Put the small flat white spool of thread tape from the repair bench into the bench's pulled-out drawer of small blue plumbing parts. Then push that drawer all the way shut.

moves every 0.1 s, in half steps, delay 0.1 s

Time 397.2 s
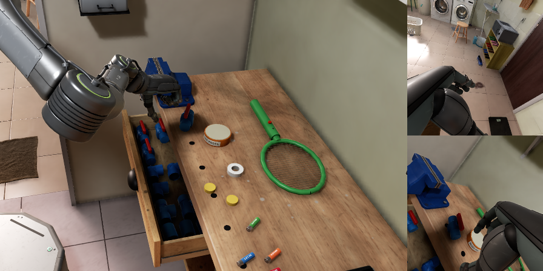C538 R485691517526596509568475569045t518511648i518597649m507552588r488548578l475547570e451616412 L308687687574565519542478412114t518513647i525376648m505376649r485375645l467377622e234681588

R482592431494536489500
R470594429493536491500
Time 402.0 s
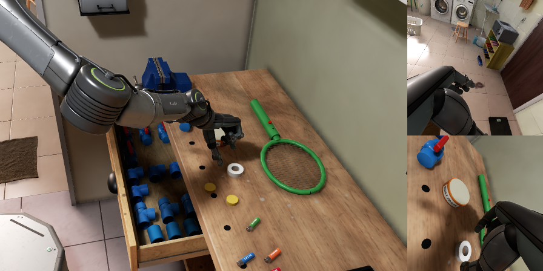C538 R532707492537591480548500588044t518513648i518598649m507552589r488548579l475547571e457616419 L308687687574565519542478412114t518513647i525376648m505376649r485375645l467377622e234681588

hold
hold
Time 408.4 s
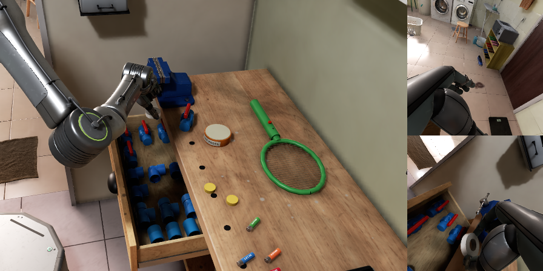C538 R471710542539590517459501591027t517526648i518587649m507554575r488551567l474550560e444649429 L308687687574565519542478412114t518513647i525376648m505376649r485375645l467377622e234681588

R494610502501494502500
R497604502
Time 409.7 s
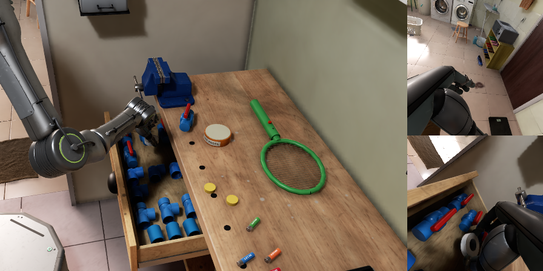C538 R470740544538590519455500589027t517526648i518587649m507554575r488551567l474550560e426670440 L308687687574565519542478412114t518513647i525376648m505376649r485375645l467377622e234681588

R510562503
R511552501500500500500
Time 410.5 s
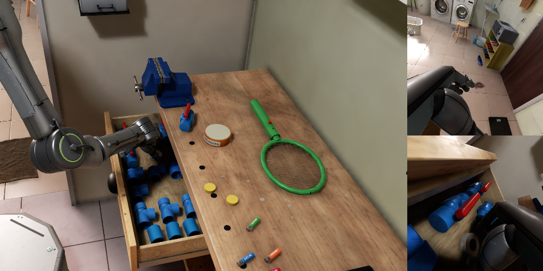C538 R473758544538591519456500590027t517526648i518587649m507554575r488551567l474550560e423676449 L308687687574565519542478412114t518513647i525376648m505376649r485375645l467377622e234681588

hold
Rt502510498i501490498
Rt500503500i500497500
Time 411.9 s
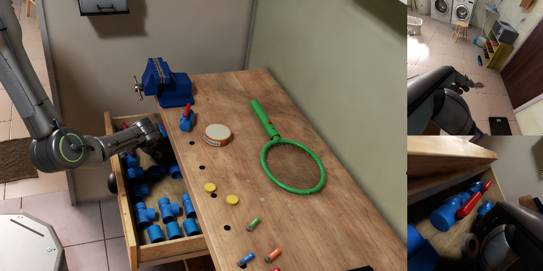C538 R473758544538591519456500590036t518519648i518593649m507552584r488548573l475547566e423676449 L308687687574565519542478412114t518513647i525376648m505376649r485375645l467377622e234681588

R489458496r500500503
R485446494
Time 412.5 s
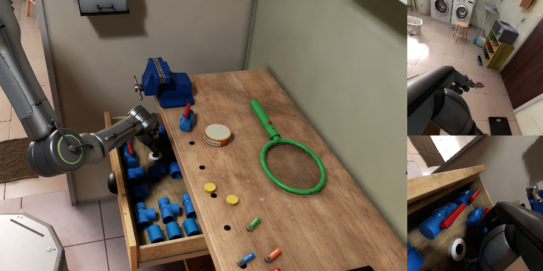C538 R470744544538591519456500590036t518519648i518593649m507551588r489548578l475547570e425672442 L308687687574565519542478412114t518513647i525376648m505376649r485375645l467377622e234681588

R498424497
R499446498
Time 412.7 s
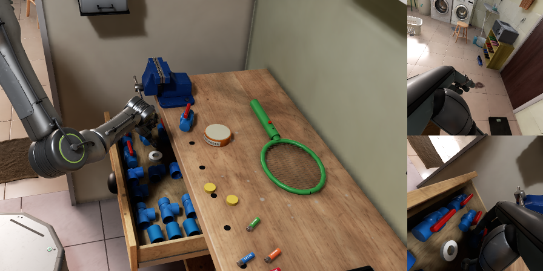C538 R469736543538591519456500590036t518519648i518593649m507551588r489548578l475547570e428668438 L308687687574565519542478412114t518513647i525376648m505376649r485375645l467377622e234681588

R499470498
hold
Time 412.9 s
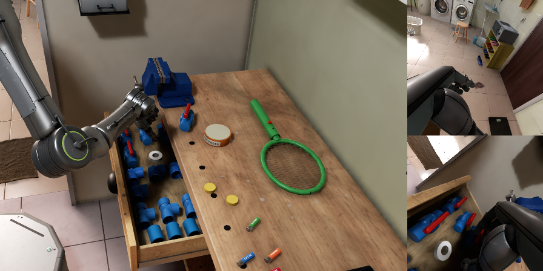C538 R469730543538591519456500590036t518519648i518593649m507551588r489548578l475547570e430665436 L308687687574565519542478412114t518513647i525376648m505376649r485375645l467377622e234681588

hold
hold
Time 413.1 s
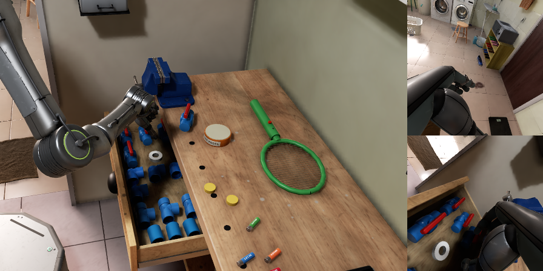C538 R469729543538591519456500590036t518519648i518593649m507551588r489548578l475547570e431664436 L308687687574565519542478412114t518513647i525376648m505376649r485375645l467377622e234681588

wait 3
R500502500
hold
hold
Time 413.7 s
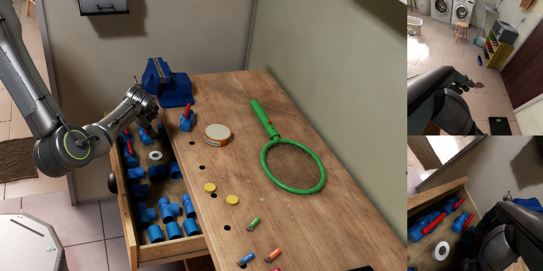C538 R469729543538591519456500590036t518519648i518593649m507551588r489548578l475547570e431664436 L308687687574565519542478412114t518513647i525376648m505376649r485375645l467377622e234681588

hold
R475498491499498496500
R448496482497496492500
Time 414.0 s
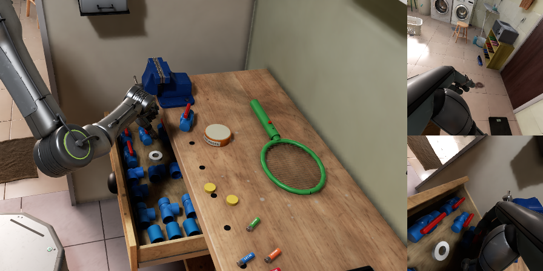C538 R469729543538591519456500590036t518519648i518593649m507551588r489548578l475547570e431665436 L308687687574565519542478412114t518513647i525376648m505376649r485375645l467377622e234681588

R411492470496494488500
R388490463495492481500
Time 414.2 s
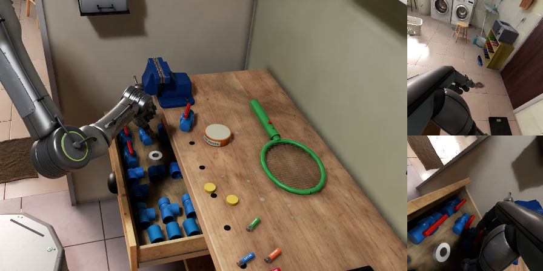C538 R466729542539590518455501589036t518519648i518593649m507551588r489548578l475547570e429665434 L308687687574565519542478412114t518513647i525376648m505376649r485375645l467377622e234681588

R373492457494490476500
R369496455493488475500
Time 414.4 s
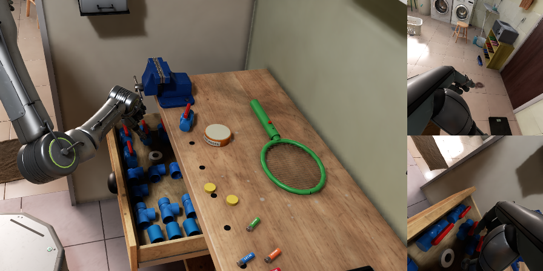C538 R457728539543588518453505588036t518519648i518593649m507551588r489548578l475547570e421667430 L308687687574565519542478412114t518513647i525376648m505376649r485375645l467377622e234681588

R376502454491486472500
R383512457489484470500
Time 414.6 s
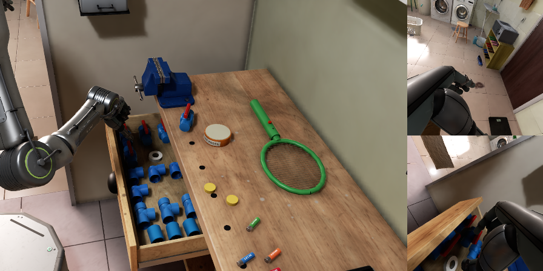C538 R446727536550585518451511586036t518519648i518593649m507551588r489548578l475547570e407671427 L308687687574565519542478412114t518513647i525376648m505376649r485375645l467377622e234681588

R394524458489484466500
R404536458487484464500
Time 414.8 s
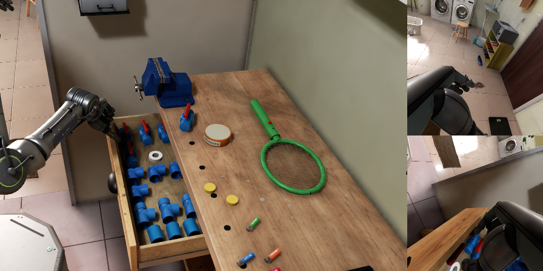C538 R436727532556581518448518583036t518519648i518593649m507551588r489548578l475547570e390674425 L308687687574565519542478412114t518513647i525376648m505376649r485375645l467377622e234681588

R423558463488482461500
R448582472488482461500
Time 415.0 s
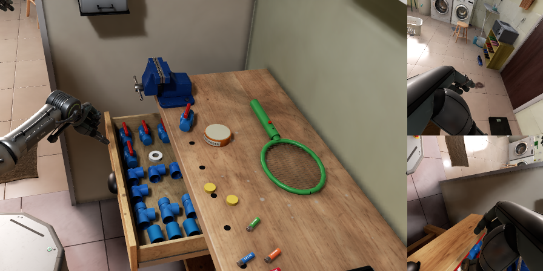C538 R429729529562576518446524581036t518519648i518593649m507551588r489548578l475547570e371675426 L308687687574565519542478412114t518513647i525376648m505376649r485375645l467377622e234681588

R472606481488480461500
R489620486488480461500
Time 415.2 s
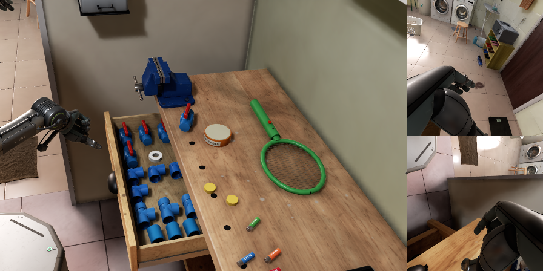C538 R422735526572567520446536576036t518519648i518593649m507551588r489548578l475547570e355675429 L307687687574565519542478412114t518513647i525376648m505376649r485375645l467377622e234681588

R504616489489482463500
R519602495490484467500
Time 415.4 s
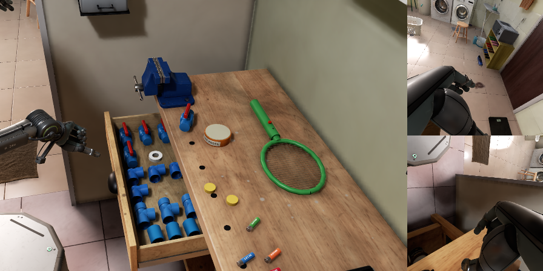C538 R421745525578559522446545571036t518519648i518593649m507551588r489548578l475547570e348675433 L307687687574565519542478412114t518513647i525376648m505376649r485375645l467377622e234681588

R535572503493490478500
R547540509
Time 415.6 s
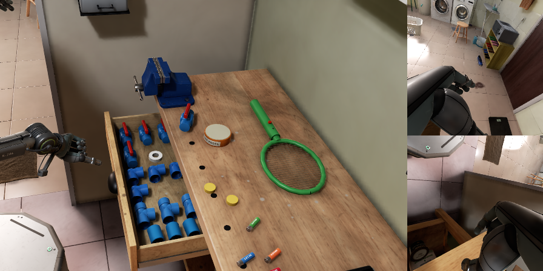C538 R423754524583551524448553567036t518519648i518593649m507551588r489548578l475547570e347676436 L307687687574565519542478412114t518513647i525376648m505376649r485375645l467377622e234681588

R555516513
R559504515500500500500
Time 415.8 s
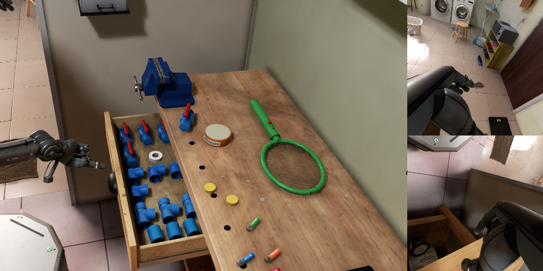C538 R425758525584547525449556565036t518519648i518593649m507552588r489548578l475547570e351678437 L307687687574565519542478412114t518513647i525376648m505376649r485375645l467377622e234681588

R569500520
R582500525
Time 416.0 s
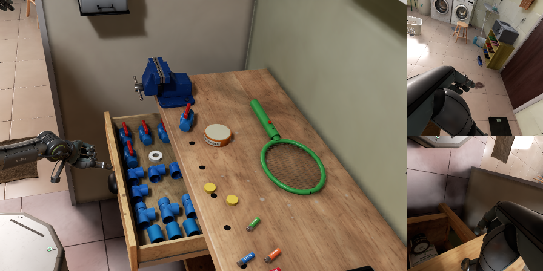C538 R431759526585547525449557565034t519520648i518593649m507552588r489548578l475547570e357680437 L308687687574565519542478412114t518513647i525376648m505376649r485375645l467377622e234681588

R596502529t499497500
R600502531
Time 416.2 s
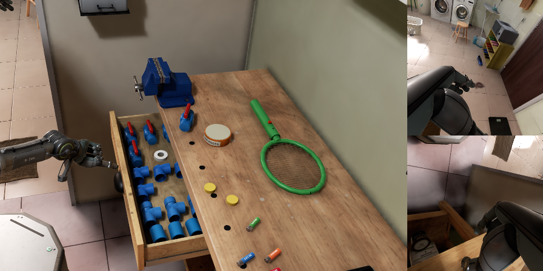C538 R437759528585547525450557565033t519521648i518593649m507552588r489548578l475547570e363681438 L307687687574565519542478412114t518513647i525376648m505376649r485375645l467377622e234681588

R600502531t498496501
R600500531
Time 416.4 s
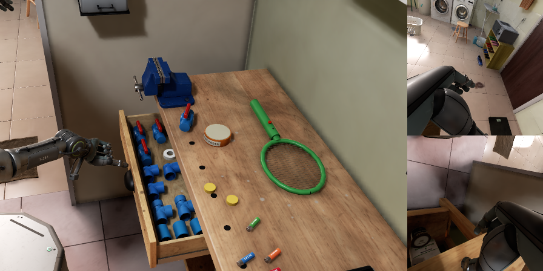C538 R444759530585547525450557565034t519520648i518593649m507552588r489548578l475547570e373683439 L307687687574565519542478412114t518513647i525376648m505376649r485375645l467377622e234681588

R600500531t498496501
R602500530t498496500
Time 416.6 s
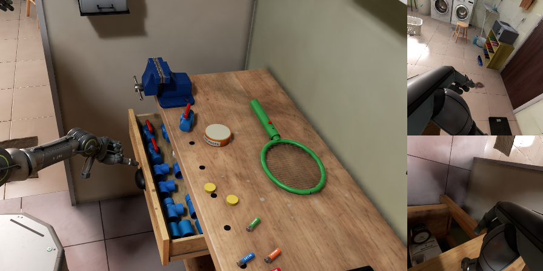C538 R454759533585547525450557565035t519520648i518593649m507552588r489548578l475547570e382683441 L308687687574565519542478412114t518513647i525376648m505376649r485375645l467377622e234681588

R600500528
R600500528t497496500
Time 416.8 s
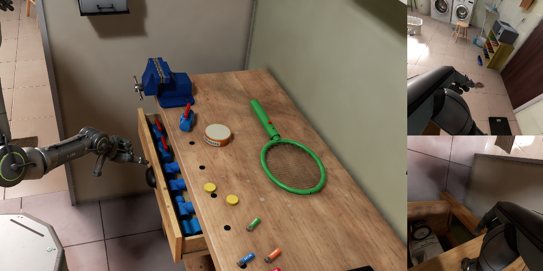C538 R463759536585547525450557565035t519520648i518593649m507552588r489548578l475547570e390684443 L308687687574565519542478412114t518513647i525376648m505376649r485375645l467377622e234681588

R599500530
R599500530
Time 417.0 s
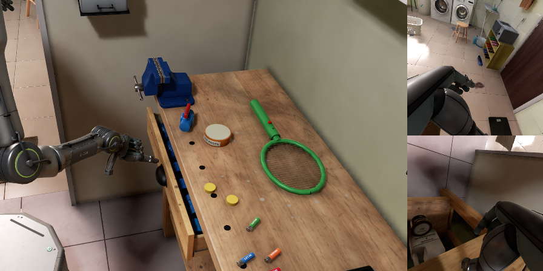C538 R471759538585547525450557565035t518520648i518593649m507552588r489548578l475547570e398684446 L308687687574565519542478412114t518513647i525376648m505376649r485375645l467377622e234681588

R590500528
R576498522t498495500
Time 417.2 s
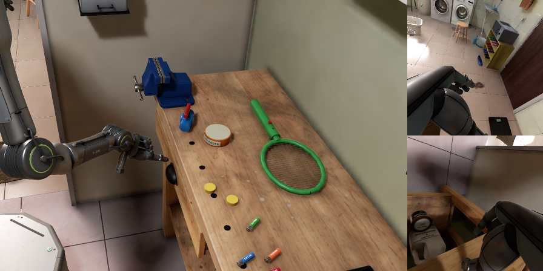C538 R479759540585547525450557565035t518519648i518593649m507552588r489548578l475547570e406683449 L308687687574565519542478412114t518513647i525376648m505376649r485375645l467377622e234681588

R559498517
R543498512
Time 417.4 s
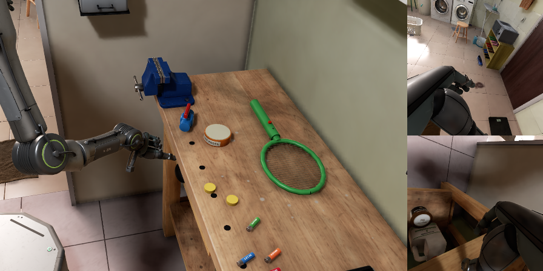C538 R487759543585547525450557565036t518519648i518593649m507552588r489548578l475547570e412682452 L308687687574565519542478412114t518513647i525376648m505376649r485375645l467377622e234681588

R529500508
Rt498496500
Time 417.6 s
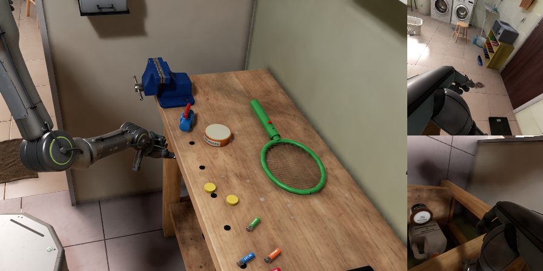C538 R491759544585547525450557565036t518518648i518593649m507552588r489548578l475547570e415682454 L308687687574565519542478412114t518513647i525376648m505376649r485375645l467377622e234681588

hold
Rt497495500
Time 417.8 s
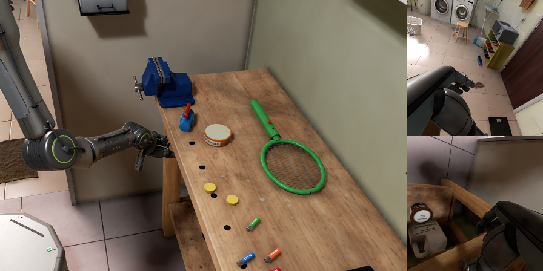C538 R492759544585547524450557565035t518519648i518593649m507551588r489548578l475547570e416682455 L307687687574565519542478412114t518513647i525376648m505376649r485375645l467377622e234681588

hold
hold
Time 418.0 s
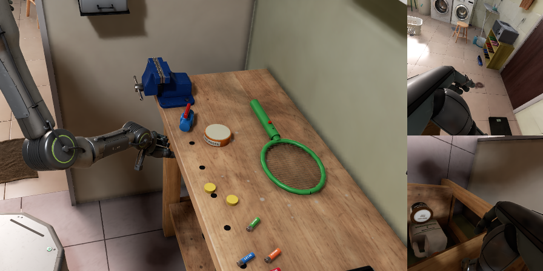C538 R492759544585547524450557565035t518520648i518593649m507551588r489548578l475547570e416682455 L307687687574565519542478412114t518513647i525376648m505376649r485375645l467377622e234681588

R506500501
Rt496494501
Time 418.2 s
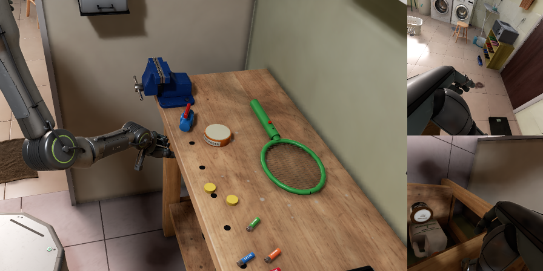C538 R492759544585547524450557565035t518520648i518593649m507552588r489548578l475547570e416682455 L307687687574565519542478412114t518513647i525376648m505376649r485375645l467377622e234681588

hold
hold
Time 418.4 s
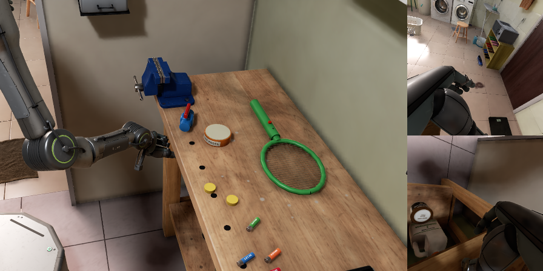C538 R492759544585547524450557565035t518520648i518593649m507551588r489548578l475547570e416682455 L307687687574565519542478412114t518513647i525376648m505376649r485375645l467377622e234681588

Rt496493500
Rt496492500
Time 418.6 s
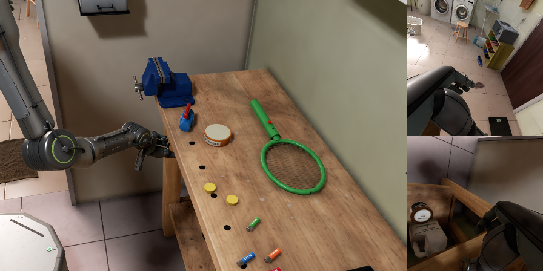C538 R492759544585547524450557565034t518520648i518593649m507551588r489548578l475547570e416682455 L307687687574565519542478412114t518513647i525376648m505376649r485375645l467377622e234681588

hold
R497500500t496489500i500503500
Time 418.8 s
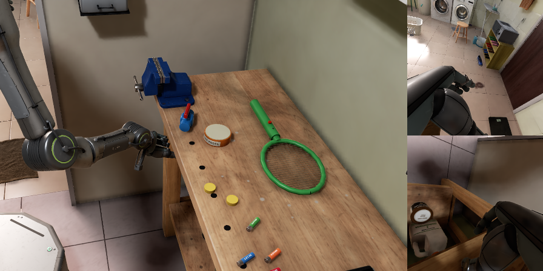C538 R492759544585547524450557565035t518520648i518593649m507551588r489548578l475547570e416682455 L308687687574565519542478412114t518513647i525376648m505376649r485375645l467377622e234681588

R477498493t496484500i500506500
R451498485t496479499i500509500
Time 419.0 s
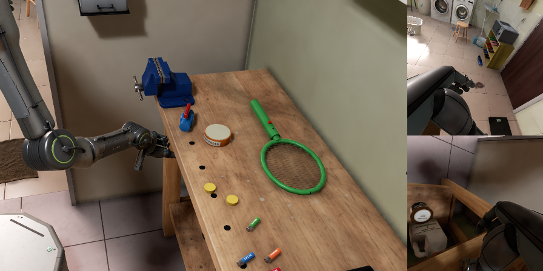C538 R492759544585547524450557565035t518520648i518593649m507552588r489548578l475547570e416682455 L308687687574565519542478412114t518513647i525376648m505376649r485375645l467377622e234681588

R419496474t498481498i500510500
R401494468t502494500i500511500
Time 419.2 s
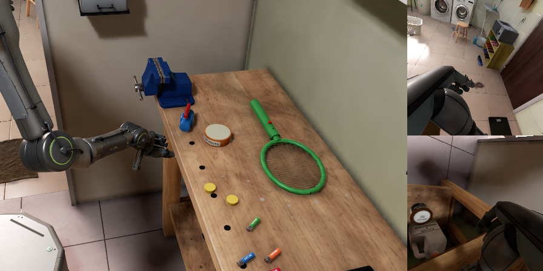C538 R489759543585547525450557565053t515505648i518599649m507552588r489548578l475547570e414682453 L308687687574565519542478412114t518513647i525376648m505376649r485375645l467377622e234681588

R395492465t503501501i500508500
R405494470
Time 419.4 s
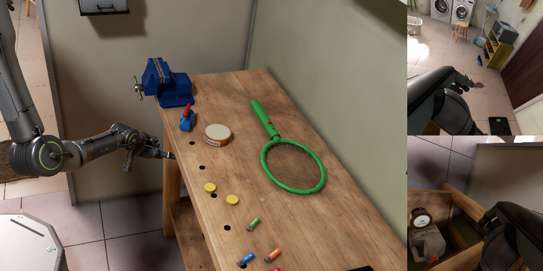C538 R480758541585547525449557565065t515497647i518606649m507552588r489548578l475547570e407683449 L308687687574565519542478412114t518513647i525376648m505376649r485375645l467377622e234681588

R424496478
R451498485
